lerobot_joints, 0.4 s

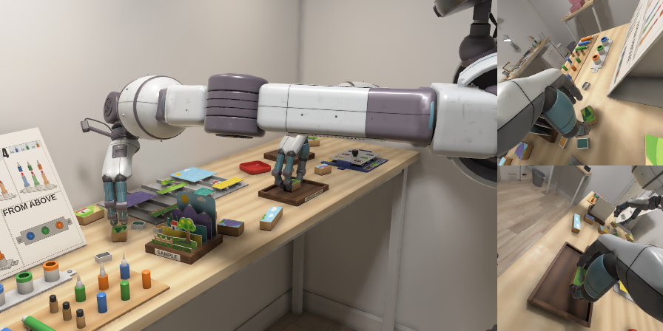R joints 68 65 -40 115 94 -69 -38, 610 -268 36, 1 0 -100, 27 96 0, 47, tips 22 24 153, 30 91 154, 6 91 154. L joints 122 13 -107 47 86 -112 150, 899 197 71, 0 0 -100, 50 -87 0, 59, tips 21 -19 153, 30 -98 155, 6 -98 154. Torso joints 407. Base. Camera 150 1229 571, 36 -89 -30, -93 -37 0
{"right_j1.pos": 67.9, "right_j2.pos": 65.0, "right_j3.pos": -40.0, "right_j4.pos": 114.8, "right_j5.pos": 94.3, "right_j6.pos": -68.6, "right_j7.pos": -37.7, "right_grip.pos": 39, "right_thumb_x.pos": 21.7, "right_thumb_y.pos": 24.2, "right_thumb_z.pos": 152.9, "right_index_x.pos": 29.7, "right_index_y.pos": 90.9, "right_index_z.pos": 154.4, "right_middle_x.pos": 5.9, "right_middle_y.pos": 91.4, "right_middle_z.pos": 154.1, "left_j1.pos": 121.8, "left_j2.pos": 13.3, "left_j3.pos": -107.4, "left_j4.pos": 46.9, "left_j5.pos": 85.7, "left_j6.pos": -112.1, "left_j7.pos": 150.1, "left_grip.pos": 49, "left_thumb_x.pos": 21.3, "left_thumb_y.pos": -18.5, "left_thumb_z.pos": 152.9, "left_index_x.pos": 29.7, "left_index_y.pos": -97.6, "left_index_z.pos": 154.9, "left_middle_x.pos": 5.9, "left_middle_y.pos": -97.7, "left_middle_z.pos": 154.4, "t1.pos": 407.4, "forward.pos": 0.0, "left.pos": 0.0, "turn_left.pos": 0.0}

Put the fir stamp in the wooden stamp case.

{"right_j1.pos": 70.1, "right_j2.pos": 66.1, "right_j3.pos": -38.3, "right_j4.pos": 116.3, "right_j5.pos": 96.5, "right_j6.pos": -71.2, "right_j7.pos": -35.8, "right_grip.pos": 26, "right_thumb_x.pos": 22.4, "right_thumb_y.pos": 34.4, "right_thumb_z.pos": 151.3, "right_index_x.pos": 29.8, "right_index_y.pos": 82.9, "right_index_z.pos": 153.4, "right_middle_x.pos": 6.0, "right_middle_y.pos": 87.0, "right_middle_z.pos": 153.2, "left_j1.pos": 121.9, "left_j2.pos": 13.3, "left_j3.pos": -107.4, "left_j4.pos": 47.1, "left_j5.pos": 85.7, "left_j6.pos": -112.1, "left_j7.pos": 150.2, "left_grip.pos": 50, "left_thumb_x.pos": 21.3, "left_thumb_y.pos": -17.7, "left_thumb_z.pos": 153.2, "left_index_x.pos": 29.6, "left_index_y.pos": -97.9, "left_index_z.pos": 154.9, "left_middle_x.pos": 5.9, "left_middle_y.pos": -97.9, "left_middle_z.pos": 154.5, "t1.pos": 407.5, "forward.pos": -0.2, "left.pos": -0.2, "turn_left.pos": 0.0}
